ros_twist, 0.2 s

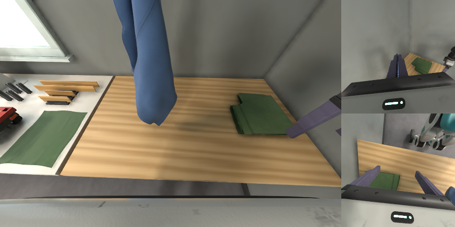R 288 -388 1063, 0 0 -100, 0 100 0, 128. L 507 64 1522, 60 -69 -40, -75 -66 0, 4. Base. Head 0 52. Camera 145 0 1326, 61 0 -79, 0 -100 0

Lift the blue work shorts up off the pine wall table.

right_twist: {linear: {x: 0.000, y: 0.000, z: 0.000}, angular: {x: 0.00, y: 0.00, z: 0.00}}
right_gripper: {position: 0.128}
left_twist: {linear: {x: -0.004, y: 0.002, z: 0.037}, angular: {x: -0.06, y: -0.05, z: 0.00}}
left_gripper: {position: 0.006}
cmd_vel: {linear: {x: 0.000, y: 0.000}, angular: {z: 0.00}}
head: {pan: 0.00, tilt: 0.00}
